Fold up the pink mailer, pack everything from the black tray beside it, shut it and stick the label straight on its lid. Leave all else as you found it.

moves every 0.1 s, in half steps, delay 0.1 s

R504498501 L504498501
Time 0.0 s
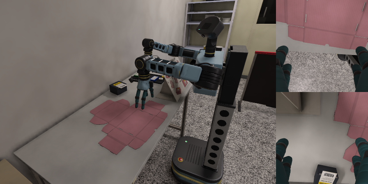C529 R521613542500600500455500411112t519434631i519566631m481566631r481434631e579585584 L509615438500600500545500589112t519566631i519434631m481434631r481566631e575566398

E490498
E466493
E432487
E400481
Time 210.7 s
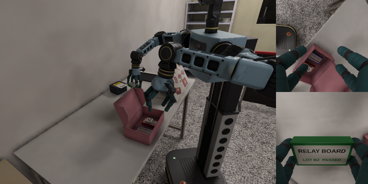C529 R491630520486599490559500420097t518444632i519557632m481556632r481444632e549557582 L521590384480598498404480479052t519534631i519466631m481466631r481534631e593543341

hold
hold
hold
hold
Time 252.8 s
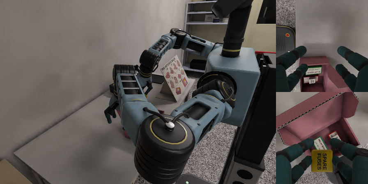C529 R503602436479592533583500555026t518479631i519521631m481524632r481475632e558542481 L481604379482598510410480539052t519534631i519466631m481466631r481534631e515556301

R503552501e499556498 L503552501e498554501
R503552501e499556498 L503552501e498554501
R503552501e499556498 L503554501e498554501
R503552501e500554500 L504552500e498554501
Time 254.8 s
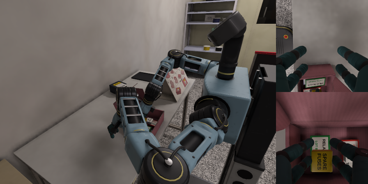C529 R501643435466592519547499588026t518479631i519521631m481524632r481475632e559573487 L481624379482598510410479539052t519534631i519466631m481466631r481534631e515577301

R504554500t500484500i500516500m500475488r500526488
R504526500m500477488r500524488
Rm500479490r500522490
Rm500480491r500519491
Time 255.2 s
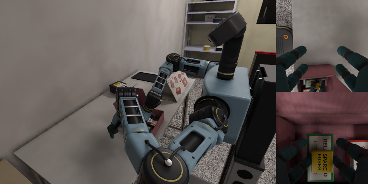C529 R501654434465592518546500589053t518465631i519534631m481525630r481475630e558578487 L481624379482598510410479539052t519534631i519466631m481466631r481534631e515577301

Rm500482493r500517493
R503500501500498500500m500484494r500515494
Rm500486495r500513495
Rm500488496r500511496
Rm500490497r500509497
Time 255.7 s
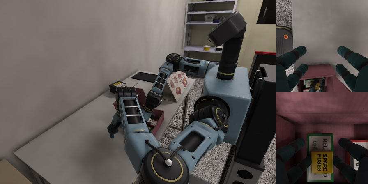C529 R501655434465592518545500589057t518463631i519536631m481525629r481475629e558578487 L481624379482598510410480539052t519534631i519466631m481466631r481534631e515577301

Rm500493498r500508498
Rm500495499r500506499
Rm500497499r500504500
Rm500499500r500502501
Rm500501501r500500501
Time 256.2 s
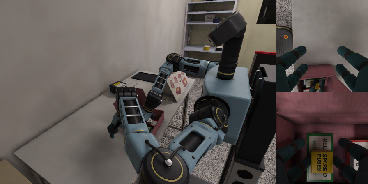C529 R501655434465592518545500589057t518463631i519536631m481526629r481473629e558578487 L481624379482598510410479539052t519534631i519466631m481466631r481534631e515577301

Rm500502501r500498501
Rm500504501r500496501
Rm500506501r500494501
Rm500508501r500492501
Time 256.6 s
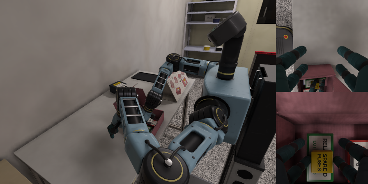C529 R501655434465592518545500589057t518463631i519536631m481529630r481472630e558578487 L481624379482598510410479539052t519534631i519466631m481466631r481534631e515577301

Rr500492501
Rr500494500
Rm500502500
hold
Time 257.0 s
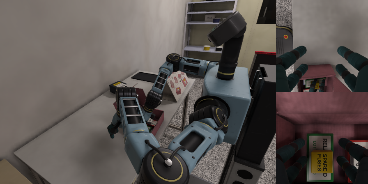C529 R501655434465592518545500589057t518463631i519536631m481536631r481464631e558578487 L481624379482598510410480539052t519534631i519466631m481466631r481534631e515577301

Rm500501500
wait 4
R501500502
hold
hold
hold
R503440501 L489518526504530503500t500501500i500499500m500499500r500502500
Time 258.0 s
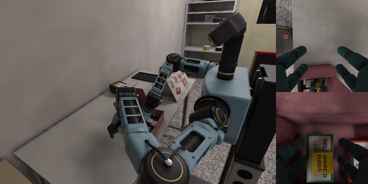C529 R501655434465592518545500589057t518463631i519536631m481537631r481463631e558579487 L481624379482598510410479539052t519534631i519466631m481466631r481534631e515577301

R504388503499506503500t500499500i500502500m500502500r500499500 L475540551509560504500t500503500i500497500m500497500r500503500
R508368512489526510500 L464556570512584505500
R513388520479552515500t500498500i500502500m500502500r500498500 L461560576514590506500t500503500i500497500m500496500r500503500
R518410527472570519500r500499500 L460560579515592508500t500502500
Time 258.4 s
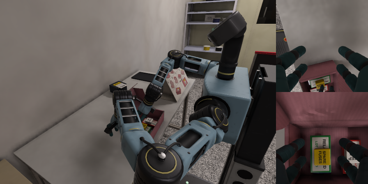C529 R501641435464592518548502587059t518463631i519537631m481538631r481462631e560572489 L478629385485597518423477560056t519536631i519464631m481464631r481536631e512576304

R517420529468578521500t500498500i500502500m500502500r500498500e530472532 L460560579515592508500t500503500i500497500m500497500r500503500
R519422528466580522500e531470529 L459562577516594510500
R519422528466582522500t500498500i500503500m500502500r500498500 L459562577518594509500t500503500i500496500m500497500r500504500
R519422528466582522500i500502500m500502500 L457562578518592509500
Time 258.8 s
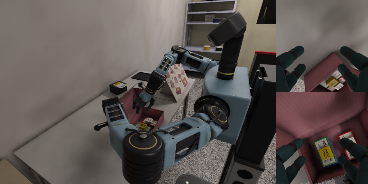C529 R504627439461590517578523558062t518461631i519539631m481539631r481461631e565567495 L471640399496595530465470589062t519539631i519461631m481461631r481539631e504574313

R519422528466582522500t500498500i500502500m500503500r500498500 L458560580515592508500t500503500i500497500m500497500r500504500
R517424529467582524500m500502500r500498500 L456560581515592508500
R517422529469582523500t500498500i500502500m500502500r500497500 L461558576515588508500m500498500
R519422528466582522500t500498500r500498500 L475542556513562507500i500499500
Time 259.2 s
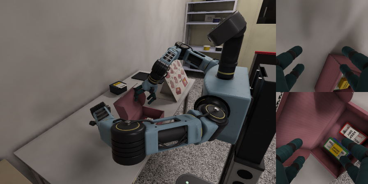C529 R506614444457588519590542511066t518459631i519541631m481541631r481459631e570563499 L463650412511592536516462591068t519542631i519458631m481458631r481542631e495578329

R510422529468576521500 L489522531
R472422524477554512500m500501500
R424424523487530500500
R388438528492510493500
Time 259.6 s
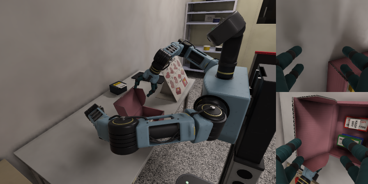C529 R507601449455587522580550465069t518457631i519542631m481542631r481457631e574559500 L460655419519591537541458581069t519543631i519457631m481457631r481543631e492583338

R376462539495502489500
R375492551494500488500
R384514555493500486500
R421520543
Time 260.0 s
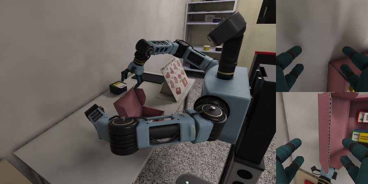C529 R487593454463591519581542459069t518457631i519542631m481543631r481457631e566559491 L460656419519591537541458581069t519543631i519457631m481457631r481543631e492583338

R461514525
hold
hold
hold
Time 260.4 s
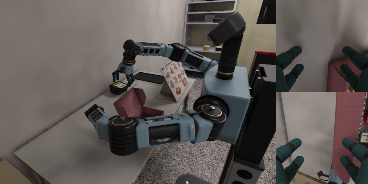C529 R477596459468593517583537458069t518457631i519542631m481543631r481457631e561562485 L460656419519591538541458581069t519543631i519457631m481457631r481543631e492583338

hold
hold
hold
L505498502
hold
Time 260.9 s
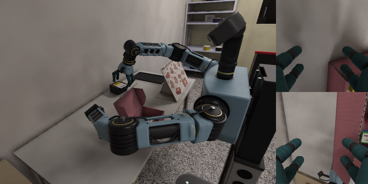C529 R477596459467593517583538458069t518457631i519542631m481543631r481457631e561562486 L460656419519591538541458581069t519543631i519457631m481457631r481543631e492583338

L504498503
hold
hold
hold
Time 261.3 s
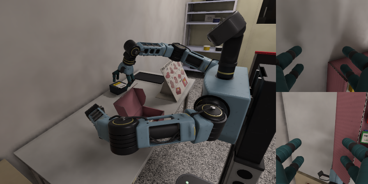C529 R477596459466593517583538458069t518457631i519542631m481543631r481457631e561562486 L460656419519591538541458581069t519543631i519457631m481457631r481543631e492583338

R500522504495500489500
R502542504490500480500
R525544492488502477500
R555528476491502482500
R580516463491500487500
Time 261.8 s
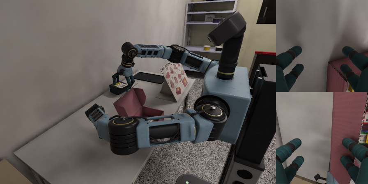C529 R477601459475596514585529457069t518457631i519542631m481543631r481457631e560564484 L460656419519591538541458581069t519543631i519457631m481457631r481543631e492583338

R589516459492500488500 L510498506
R587522460494500488500 L526502543500502500500
R581528461494500488500i500501500m500501500 L544506585
R576534463493500486500 L558510617
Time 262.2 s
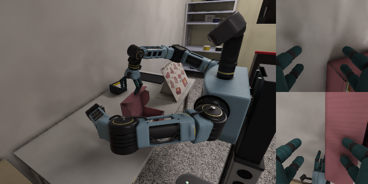C529 R491604453481598509587521455069t518457631i519542631m481542631r481457631e563565491 L461656421519591538541458581069t519543631i519457631m481457631r481543631e492583339

R573542467493500486500 L567510625
R569552469492500484500m500502500e506518517 L577506623e499498590
R565560469492500484500 L583504608e504498581
R557562471494500488500 L570502574e504496556
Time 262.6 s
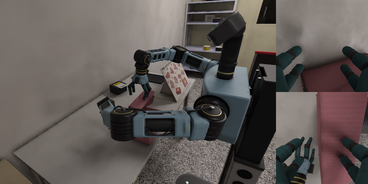C529 R501610447487599506588514454069t518457631i519543631m481542631r481457631e565568495 L469658438520591537541458581069t519543631i519457631m481457631r481543631e491584354

R547560478495500491500 L549500538e503496528
R537556481 L531498511e501494506
R530556484 L521498498
R523558488 L514498497
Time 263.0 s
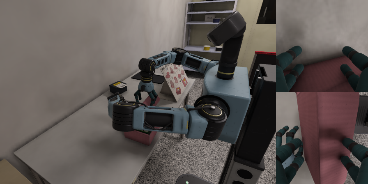C529 R511621442494600503589506454070t518457631i519543631m481544631r481457631e566571497 L480658450519591537541458581069t519543631i519457631m481457631r481543631e491582360

R520560492501500502500 L508500498
R512558496503500505500
R505556497505500509500m500499500
R502552499507500514500m500498500
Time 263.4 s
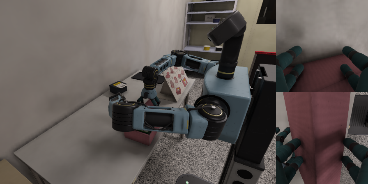C529 R514631441493600503589507454072t518456631i519544631m481545631r481456631e566575498 L482658450519591537541458581069t519543631i519457631m481457631r481543631e491582360

R504548498509500518500t500502500
R508542498511498521500i500497500m500497500
R512538494511498521500t500500501i500500501m500499501r500500501
R517534494t500499501m500499500r500499501
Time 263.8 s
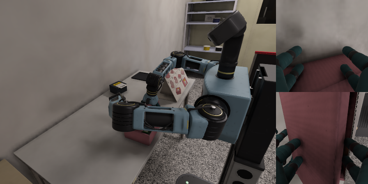C529 R514639441484598509587518455073t518456631i519545631m481545631r481456631e566577499 L482658450519591537541458581069t519543631i519457631m481457631r481543631e491582360

R521532489502500504500t500497501i500502501m500502500r500497501
R524530490497500495500t500497500
R525528487495500489500t500496500i500503500m500504500r500496500
R523526488492500484500t500497500i500503500r500497500
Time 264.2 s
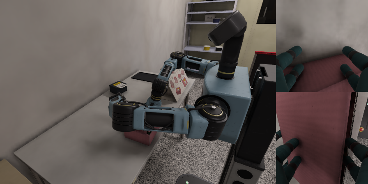C529 R517643439478597512586525456078t518453631i519547632m481547631r481452631e566579499 L482658450519591537541458581069t519543631i519457631m481457631r481543631e491582360

R521526489490500480500t501498500
R514524493489500479500i500501499m500501500
R510522497488500481500t500503501i500497500m500496501r500505501
R504514500491500487500t500508500i500491500m500490500r500512501
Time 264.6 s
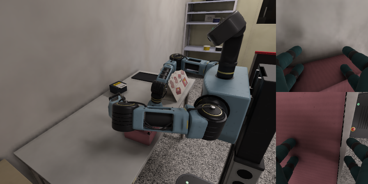C529 R520648438486599507588516455087t519447631i519550632m481550631r481447631e565582499 L482658450519591537541458581069t519543631i519457631m481457631r481543631e491582360

Rt499512501i500486501m500484500r500517501
Ri500487500r500516501
R504506498t500508500i500495500m500496500r500512500
Rt500508500i500497499m500496499r500510500
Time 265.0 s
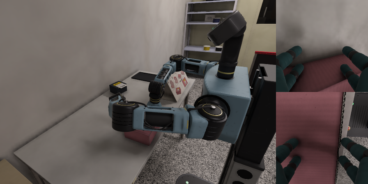C529 R521650437492600503589508455073t519452631i519541632m481539632r481452631e566583499 L482658450519591537541458581069t519543631i519457631m481457631r481543631e491582360

Rt500505500i500500499m500498500r500507500
Rt500505500
Rt500504500i500501500m500499500r500504500
R506490499t500502500i500502500m500501500r500503500 L493474499
R513460495t500496501i500508501m500508501r500497501 L478428496
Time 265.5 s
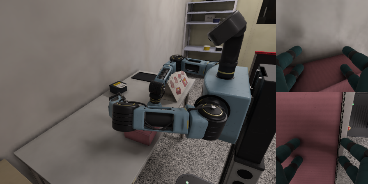C529 R521650437492600504589509455069t519455631i519540631m481539631r481455631e566583499 L482658450519591537541458581069t519543631i519457631m481457631r481543631e491582360

R521432498t500490500i500515500m500515500r500490500 L461386473
R531418509t500488500i500516500m500517500r500487500 L452364428
R546424528i500511499m500512499 L445382389504492500500t500498500i500503500m500504500r500496500
R558434551 L438422366510478502500t500493500i500511500m500511500r500488500e518472365
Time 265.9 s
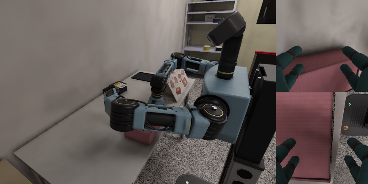C529 R523641437493600503589508454088t519447631i519552632m481551632r481448631e567580501 L477643446519591538541458581069t519543631i519457631m481457631r481543631e491576354

R564446568501494497500t500502500i500499500m500499500r500501500 L432460359514462502500t500495500i500504500m500504500r500495500
R563456578503484496500m500498500 L431480358517454502500t500493499i500511499m500511499r500489499
R561462583503474496500t500505500i500495500m500496500r500504500 L431486358519452502500t500498500i500501500m500501500r500499500
R559466584503468496500t500504500m500496500r500504500 L431490358520452503500t500495499i500508499m500508499r500492499
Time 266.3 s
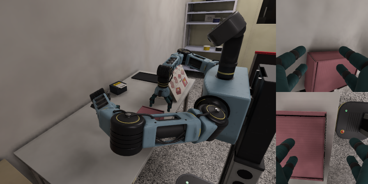C529 R534631449493600502591507459093t519446631i519555631m481555632r481445631e578576510 L464632420508587549525451584053t519536631i519466631m481466631r481534631e496573330

R556468583501466497500t500505500i500496500r500504500 L431490358520450503500t500498500i500501500m500500501r500500501
R556468583501464497500t500505500i500496500m500496500r500504500e602496540 L431490358520450503500t500496500i500506500m500506500r500494500
R556468583503464496500t500505500i500496500m500496500r500504500 L430490359520450503500i500501500m500501500r500499500
R557468585503464496500t500505500i500496500r500504500 L430490359520450503500t500495500i500508499m500508499r500492499
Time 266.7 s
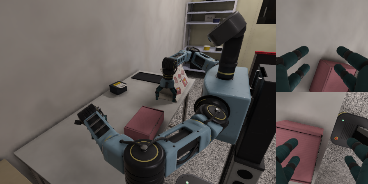C529 R543625462494600501597506478082t519452631i519550631m481550631r481450631e595576519 L451630397491580559502441581046t519532631i519470631m481470631r481530631e506579309

R556468586503464496500t500505500i500491500m500490500r500510500 L430490359518450504500i500502500m500502500r500498500
R556468586501464497500t500505500i500496500r500504500 L430490360518450504500t500494499i500509499m500509499r500491499
R556468586501466497500t500505500i500490500m500489500r500510500 L430488360518450504500t500496501i500501501m500501501r500499501
R557468585503466496500t500505500i500496500m500496500r500504500 L430488360520450503500t500495499i500508498m500509498r500492498
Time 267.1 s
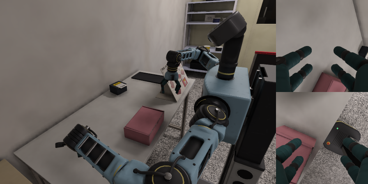C529 R552620477495600500600505499069t519458631i519544631m481542632r481456631e613577523 L439629373472573562481432571034t519526630i519476630m481476630r481524630e517585298

R557468585504466498500t500505500i500490500m500496500r500510500 L430488360520450503500t500497501i500501501m500501501r500499501
R556468583504464498500t500505500i500495500m500495500r500505500 L431488362521450505500t500495499i500508498m500508498r500492498
R549474569504470498500t500505500i500495500r500505500 L431490362519450506500t500497501i500501501m500501501r500499501e523514488
R532484544t500501500i500499500m500500499r500501500 L431488362519450506500t500494499i500508498m500509498r500492498e515512494
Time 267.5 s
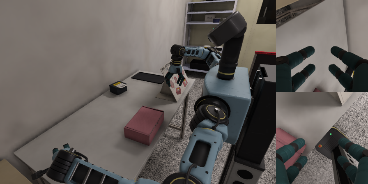C529 R560615489495600500599505516057t519463631i519536631m481537632r481464631e629579522 L428627352455566561466425557027t519522631i519480630m481480630r481520630e525588293

Rt500504500i500493499m500494499r500507499 L443490385515458503500t500501500i500498501m500498501r500502501e505510497
Rt500501500i500499500m500499500r500501500 L463494429t500501500i500498501
Rt500504499i500494499m500494499r500506499 L484498470t500501501
R503500501500500500500t500500499i500501500m500501500r500499500 L497498495501496502500r500502501
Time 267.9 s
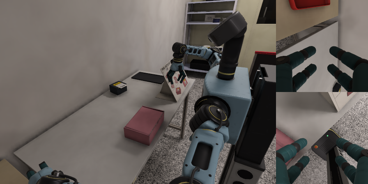C529 R564613494496600501597504524049t519467631i519532631m481533631r481468631e634580521 L417625332440559554456419539023t519521631i519481631m481481631r481519630e526590292

Rt500499500m500501500
hold
Rm500501500
B501497499
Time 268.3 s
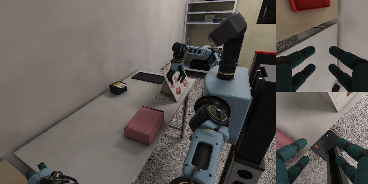C529 R564613494496600501597504524050t519467631i519532631m481533631r481468631e634580521 L417625332439559553456419538023t519520631i519480631m481480631r481520631e527590292

B502491498
B504484497
B505477495
B507470493
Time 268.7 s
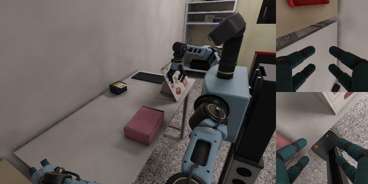C529 R566613498496600501597504523050t519466631i519533631m481533631r481468631e636580524 L418626337439559554456419539023t519520631i519480631m481480631r481520631e527590296

L504496503 B508463492
B509457492
B510452490
B512447489
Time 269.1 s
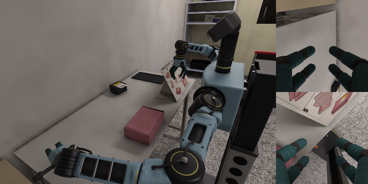C529 R573613515496600501598504521050t519466631i519533631m481533631r481468631e643580538 L421625357441559555457419540023t519520631i519480631m481480631r481520631e529590312

B513442488
B513438487
B514434486
B515431485
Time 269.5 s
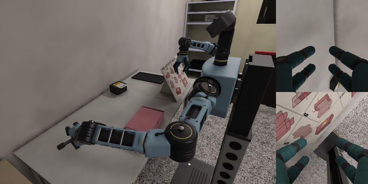C529 R583613537496600501598504518050t519466631i519533631m481533631r481468631e656580559 L427625383442559557458419541023t519520631i519480631m481480631r481520631e534590337

B515428485
B515427485
B516426485
B516426484
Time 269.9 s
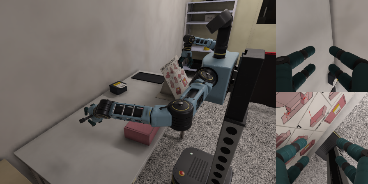C529 R601613570496600501599504513050t519466631i519533631m481533631r481468631e672580586 L437625424445559560460419543023t519520631i519480631m481480631r481520631e541590369

B516426484
B516426485
B515428485
B515431486
